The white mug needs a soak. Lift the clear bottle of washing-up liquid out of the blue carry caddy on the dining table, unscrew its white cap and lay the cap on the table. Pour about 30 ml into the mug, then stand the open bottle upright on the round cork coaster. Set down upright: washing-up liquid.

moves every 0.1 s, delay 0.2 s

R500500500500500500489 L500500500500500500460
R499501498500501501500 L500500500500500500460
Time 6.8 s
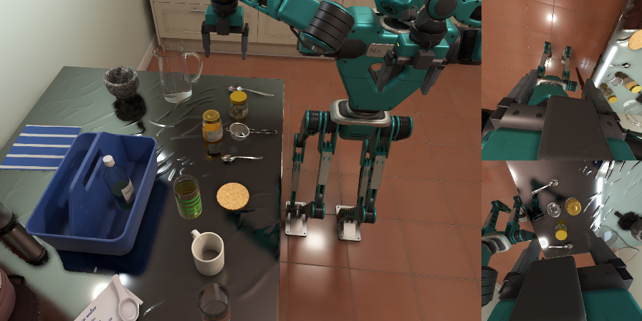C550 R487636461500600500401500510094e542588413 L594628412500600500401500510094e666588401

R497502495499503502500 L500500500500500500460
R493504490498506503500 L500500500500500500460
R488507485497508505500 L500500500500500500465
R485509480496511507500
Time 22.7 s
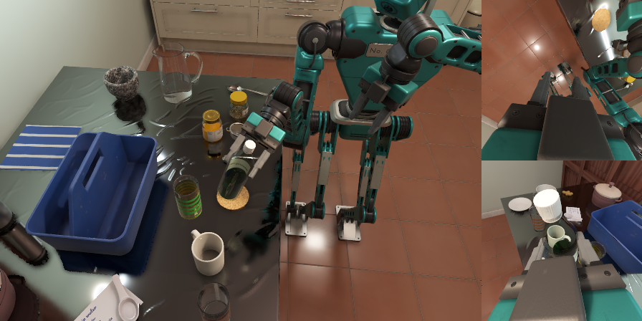C550 R498656373446542427416473547057e543699443 L565634387480598499436487576044e646601395

R546510494503481502500 L476504478499500505500
R545510494503482502500 L476504479499500505500
R541508495503484502500 L478504481499500505500
R535507496502486502500 L482503484499500504500
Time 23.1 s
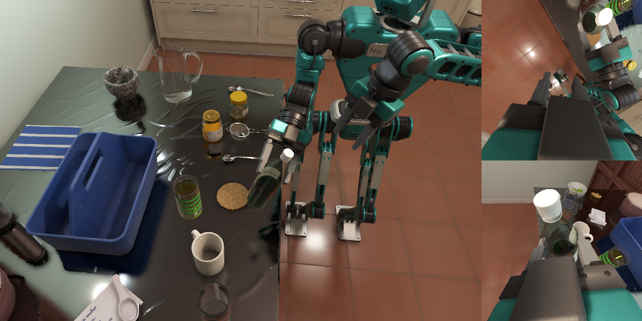C550 R518661370467544417407469520057e547701449 L554635377473596500437482576044e637604397

R526505497501489502500 L487502489500500503500
R516503498501493501500 L491501493500500502500
R507501499
R502500500
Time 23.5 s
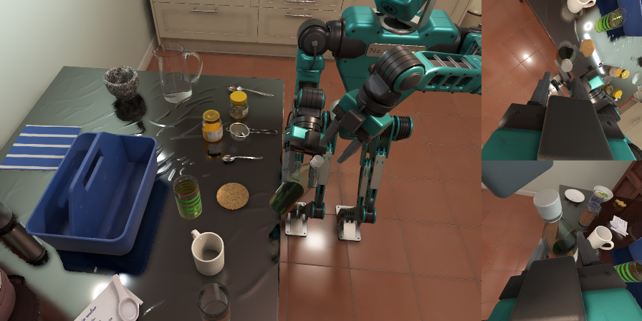C550 R534665368485547413406466498057e549702452 L546637370467594499439479576044e628607400

hold
hold
L499503500
L497506499
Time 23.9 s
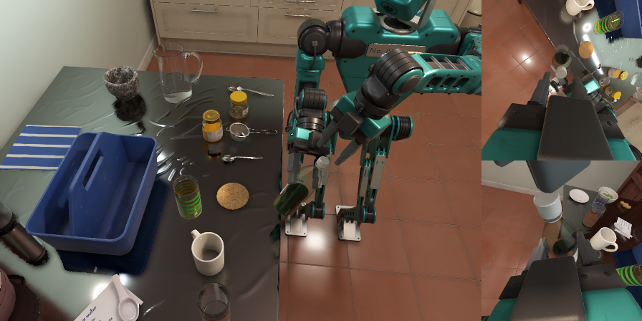C550 R535665368486547413406466497057e549702452 L545637369466594499439479576044e628607400

L496510499
L496513499
L496513500
L496512500
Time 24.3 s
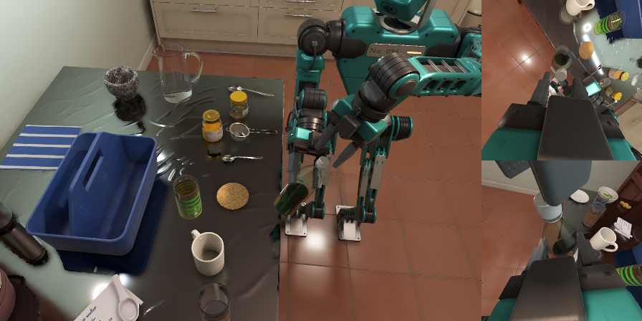C550 R535665368486547413406466497057e549702452 L544640369466594499439479576044e627608400

L496509500
L498505500
L499502501
hold
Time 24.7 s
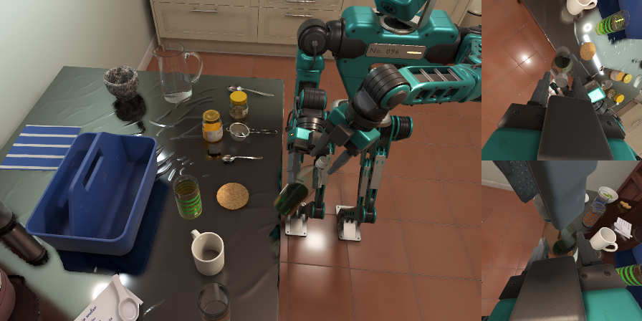C550 R535665368486547413406466497057e549702452 L542645369466594499439479576044e626611400

hold
L500500500500500500460
L500500500500500500460
L500500500500500500460
L500500500500500500460
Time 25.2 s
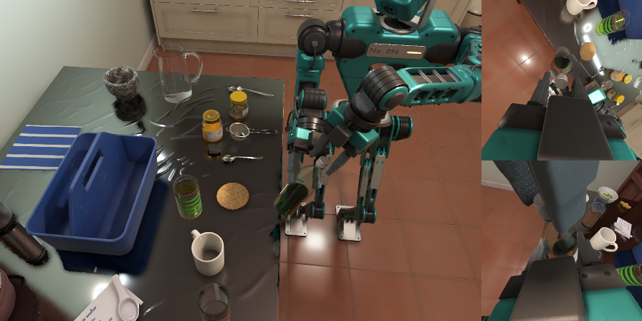C550 R535665368486547413406466497057e549702452 L542645369466594499439479576044e626611400

hold
hold
hold
hold
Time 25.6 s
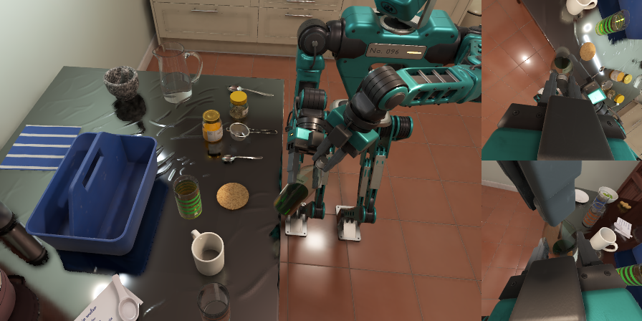C550 R535665368486547413406466497057e549702452 L542645369466594499439479576023e626611400

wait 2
L500500500504490500500
L500500500508478500500
L500499500513465501500
L500499501516455501500
L500499500517451501500
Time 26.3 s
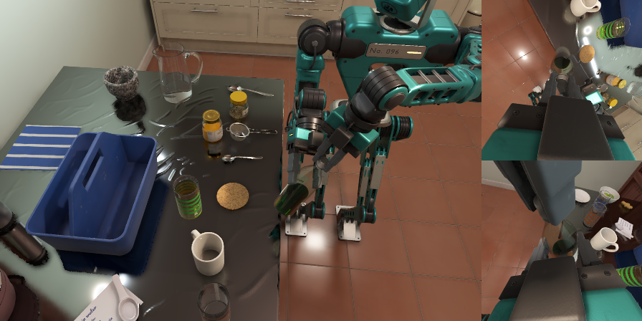C550 R535665368487548413406466495057e548702452 L542645369467594499428475565022e625611400

L500500500518451501500
L500500500518451501500
L500499500517451501500
L499499500517452501500
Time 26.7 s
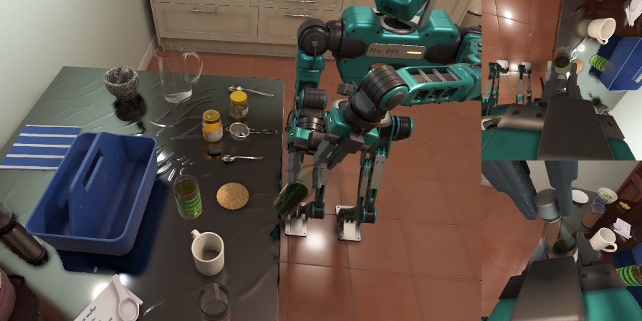C550 R535665368486547413406465497057e549703453 L542645369467594499406467497022e625610400

L499500500517452501500
L499500499516451501500
L500499500516451501500e505493500
L500499499516451502500
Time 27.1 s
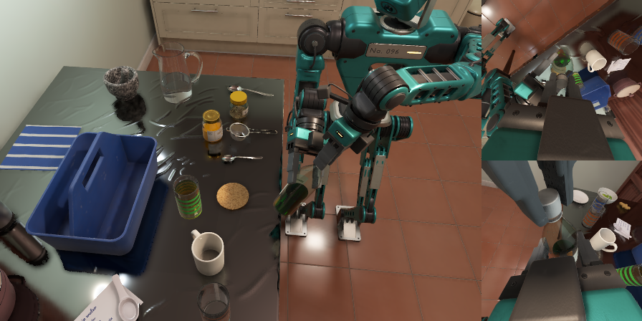C550 R535665368486546413406465497057e549703453 L542645369467594500442480421022e625609401

L499500499516451501500
L499500499516451501500
L499500499515451501500
L500500499516451500500
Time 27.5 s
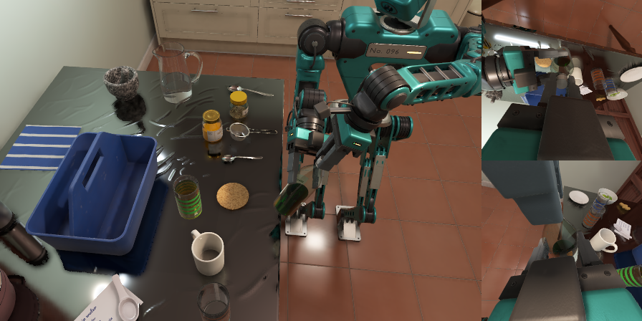C550 R535665367486546412406466497057e549703453 L542645369466594501511505401022e626607401

L500500499516451500500
L500500499515451500500
L500500499516451500500
L500500499516451500500
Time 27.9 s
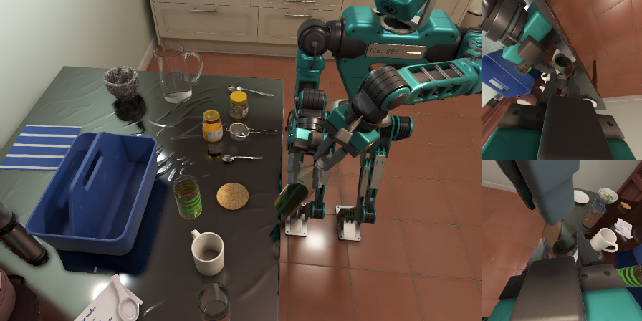C550 R535665367487546412406466497057e549703453 L542645369466594501567525430022e626606401

L500500499516451499500
L501500499516451499500
L500500499516451499500
L501500499517451499500
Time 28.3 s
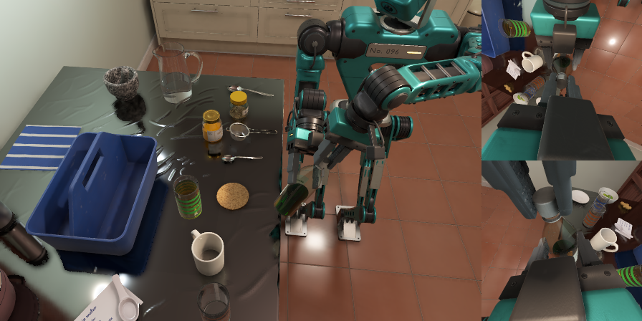C550 R535665367487547413406466497057e549703453 L542645369465594500594535500022e627605402

L501500499517451500500
L501500500517451500500
L500500500516453499500
L500499500514462500500
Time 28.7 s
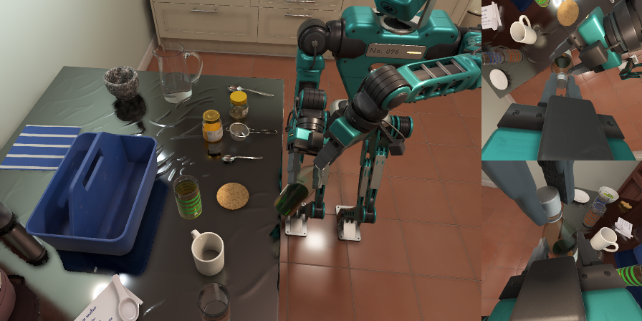C550 R535665368486547413406466496057e549702452 L543645369465594499559523577022e627603402

L500500501510473500500
L501500500506485500500
L500500500502495500500
hold
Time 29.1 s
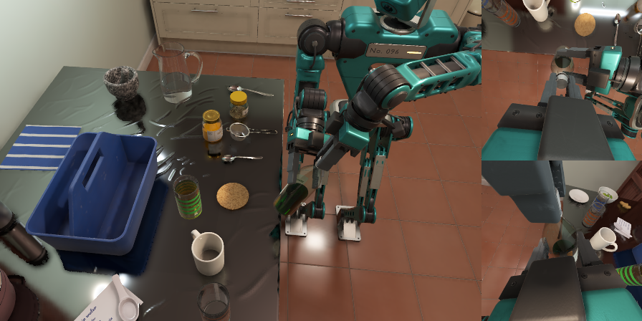C550 R535665368486547413406466497057e549702452 L543645369466594499516507598022e626602403

hold
L501498500
L502495501
L504489501
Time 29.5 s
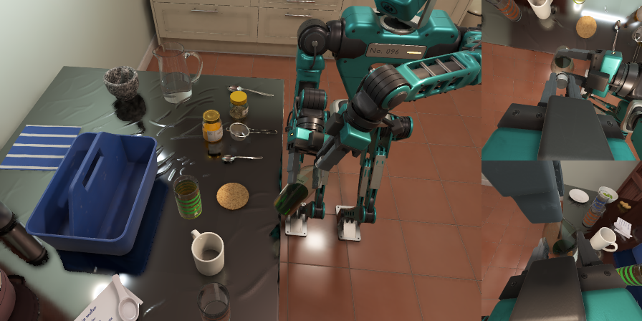C550 R535665368486547413406466497057e549702452 L543645369466594499512505599022e626602403

L505485501
L506485500
L505487500
L503492500
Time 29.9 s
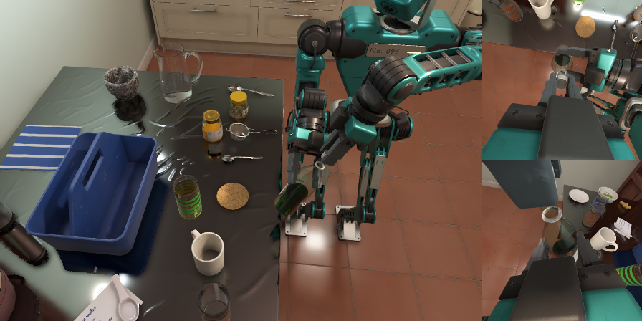C550 R535665368486547413406466497057e549702452 L544640369466594499512505599022e627600403

hold
hold
hold
R497499498500500499500
R492498496501501496500 L500501501
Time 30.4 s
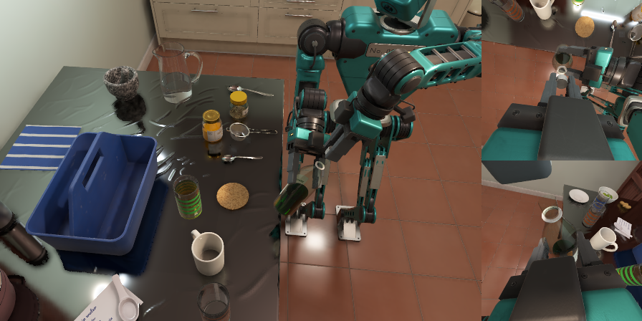C550 R535665368486547413406466497057e549702452 L545637369466594499512505599022e628598404

R485496494501502493500 L503505503500500501500
R480494491502502490500 L507511505501501502500
R474494488503503487500 L513519509502502503500
R470493486503504485500 L518528514502503503500
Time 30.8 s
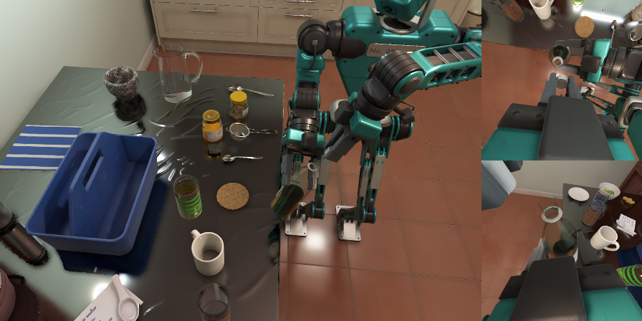C550 R530664365489550414403474498057e548701449 L546638370465594499512505599022e630598403

R469493486503504484500 L520535520502503504500e540502486
R469492486504504484500 L518539523503504505500e536506488
R469492486504504484500 L510540525503504505500
R468492486503504484500 L500541526502504505500
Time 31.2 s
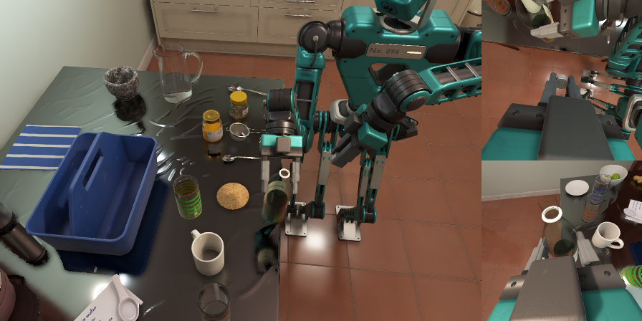C550 R518661359497556417400498502057e544695436 L554652377460591503516504599022e644599397

R468492486503504484500 L490542528502503505500
R470492486503504485500 L484542528502503505500
R473493488503504486500e487476481 L481541528502503504500
R477494490503503488500 L480541527502503504500
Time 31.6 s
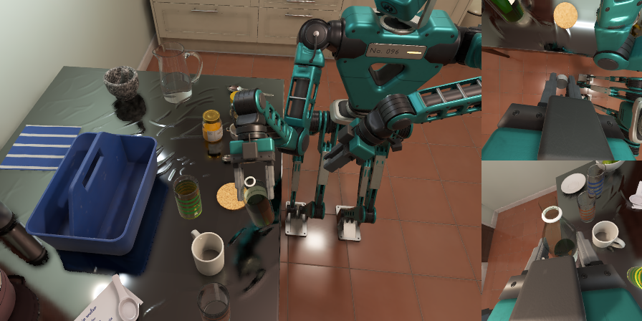C550 R504658353507560420403522508057e537685424 L552670388453588509521502598022e650605393

R484495493502502492500 L479541526502503504500
R490497496501502495500 L478541524501503504500
L474539521501502504500
R499499500500500499500 L476530514
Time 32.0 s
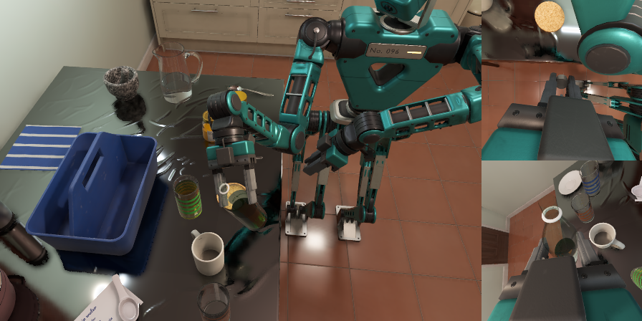C550 R495656348514562422408537512057e531676418 L543688400448584514525500597022e642614392

R500499500 L487515507
hold
L500499499
hold
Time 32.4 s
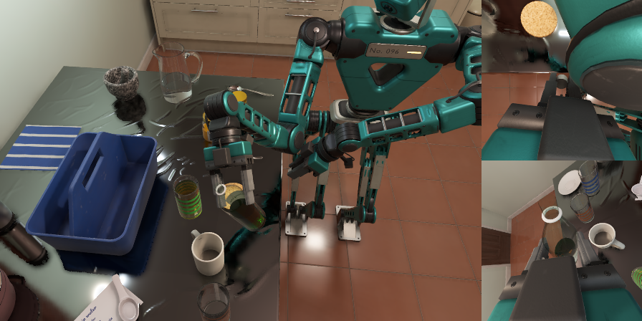C550 R494656348515562423408538513057e530675417 L535699405446583515526500596022e632623394

hold
L499502493500499501500
L497505485500497501500
L494510475500495501500
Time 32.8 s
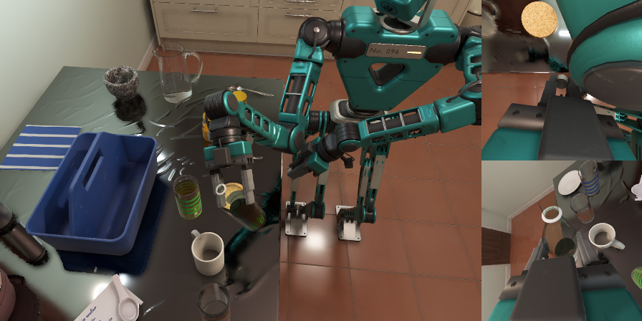C550 R494656348515562423408538513057e530675417 L535699405446583515526500596022e632623394

L489514469500493501500
L480518475500492501500
L474520486500493502500
L473520496500495502500e477528515
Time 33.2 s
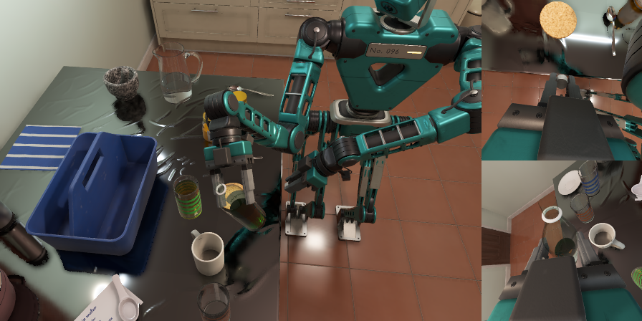C550 R494656348514562423408538513057e530675417 L531704393444582510518500598022e631629395

L478518500500496501500e483532515
L487515502e492529511
L495512501499498500500e498522506
L499508500e501514503
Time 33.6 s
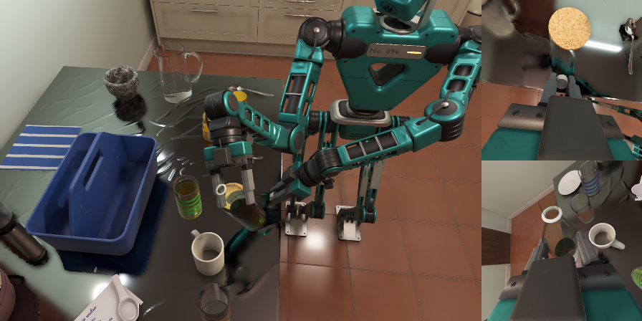C550 R494656348515562423408538513057e530675417 L521713392442581507511500599022e621645402

L500505500
hold
hold
hold
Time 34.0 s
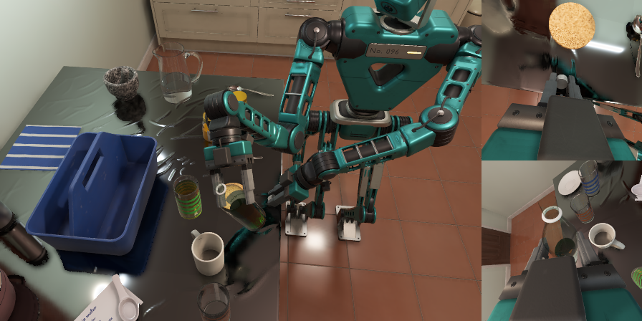C550 R494656348514562423408538513057e530675417 L520715392442581506510500600022e622649403

R501502500500500497500 L500501500500500500523
R502507501501500495500
R503513501503500492500
R505519502504500489500 L500499500
R506524503505500486500 L502497501
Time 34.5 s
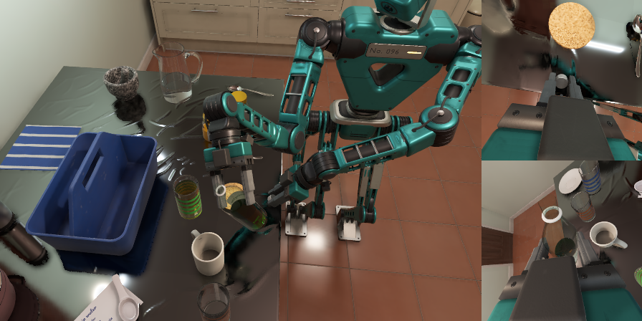C550 R495657348517561423410541513057e531675417 L521716392442581506510500599030e622649403

R507527503506500485500 L505494500
R507528502506500484500 L510489499
R507527502505500483500 L515484498
R506526502505500483500 L521479496
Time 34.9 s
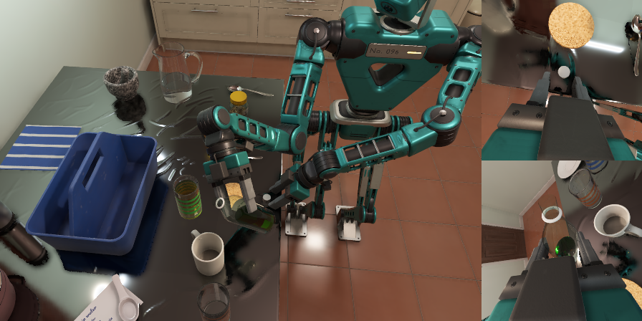C550 R497668349529563428419557517057e533677418 L521714392442581506510500600045e623648401

R504525502506500484500 L527477496
R503524502506500484500 L533475494
R502522502506500484500 L538475493
R501519501506500484500 L541474492
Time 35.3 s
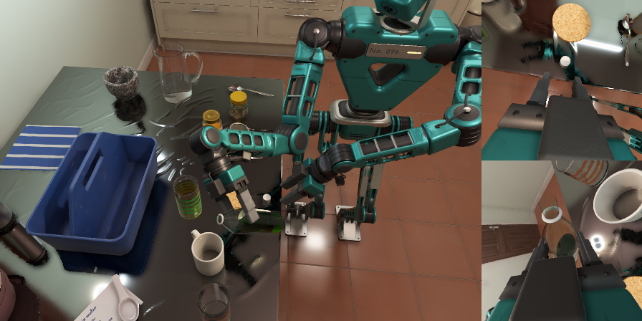C550 R500681350546559433438575523057e533679419 L532705390442581505510501600045e637637393

R501515500505500484500 L542474491501501500500
R501509500505500486500 L543474491
R501505501504500488500 L543475491
R500502501503501492500 L543474491
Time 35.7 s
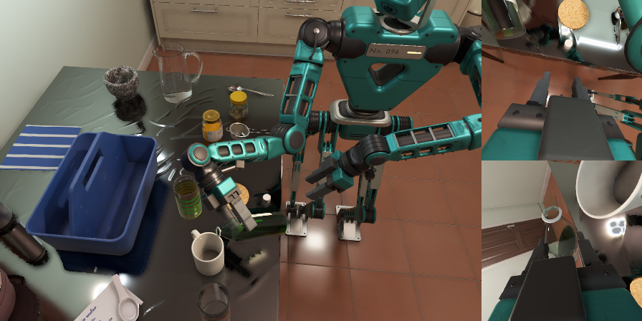C550 R500689350558552438455585529057e531678419 L548695387441581506510500600045e651630389

R500501501502501495500 L542475492
R501499500501500497500 L538478493
L532481493
L523487495
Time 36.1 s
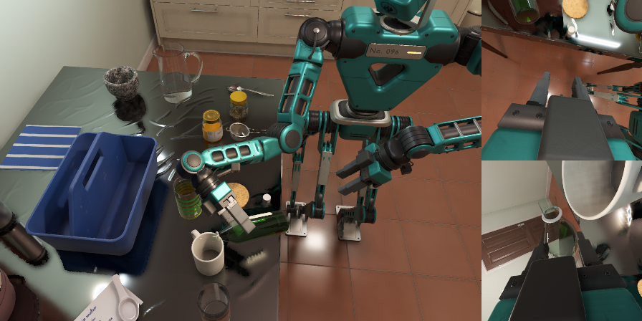C550 R501690350565547440467588534057e529676419 L569682383441581506510500599045e675623389

L515491497
hold
hold
L500500500
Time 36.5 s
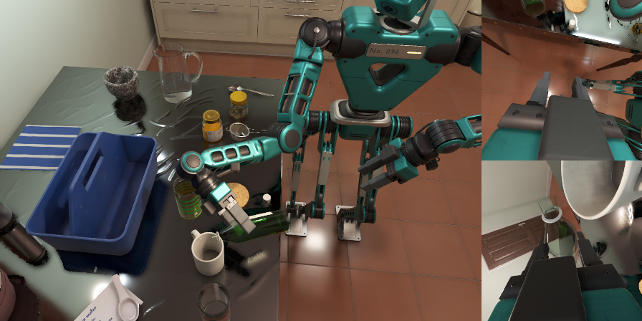C550 R501690350565547440467588534057e529676419 L578677381441581506510500599045e682622391

hold
R500498500500500498500
R500493500503501492500
R501487499505502485500
